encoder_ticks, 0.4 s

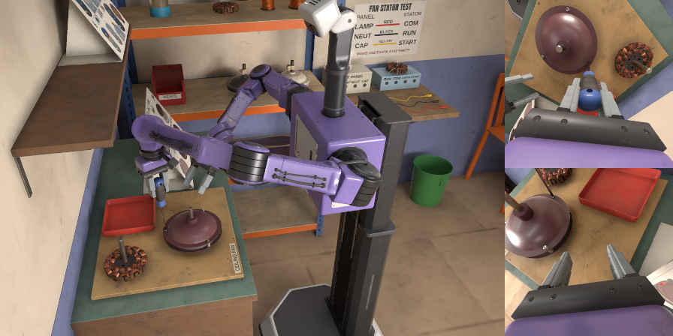R joints 93 82 64 133 41 37 23, 466 -204 88, 57 42 -71, 59 -81 0, 66. L joints 109 1 71 56 84 103 136, 579 -23 219, 0 -1 -100, 89 46 0, 33. Torso joints 735. Base. Camera 510 1072 988, -17 -82 -55, -98 21 -1
3103,2981,2779,3566,2517,2471,2309,66,3291,2059,2856,2686,3006,3223,3594,33,735,0,0,2048

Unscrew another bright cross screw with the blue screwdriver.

3103,2981,2779,3565,2516,2470,2310,66,3298,2051,2848,2674,3019,3233,3017,0,735,0,0,2048
